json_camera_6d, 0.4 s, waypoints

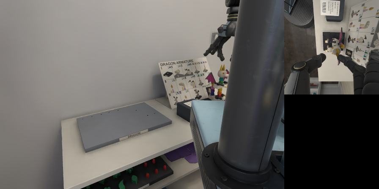R 453 -197 824, 3 93 36, -45 -31 84, 35, tips 0 -30 176, 30 121 161, 0 28 178, -30 123 158. Camera 409, -4 -94 -34
{"arm": {"position": [0.453, -0.197, 0.824], "rotation": [-0.895, 0.192, -0.404, -0.445, -0.312, 0.839], "gripper": 0.035, "thumb": [0.000, -0.030, 0.176], "index": [0.030, 0.121, 0.161], "middle": [0.000, 0.028, 0.178], "ring": [-0.030, 0.123, 0.158]}}

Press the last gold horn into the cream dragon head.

{"arm": {"position": [0.445, -0.214, 0.782], "rotation": [-0.895, 0.188, -0.405, -0.445, -0.308, 0.841], "gripper": 0.050, "thumb": [0.000, -0.038, 0.176], "index": [0.030, 0.125, 0.157], "middle": [0.000, 0.036, 0.178], "ring": [-0.030, 0.125, 0.157]}}
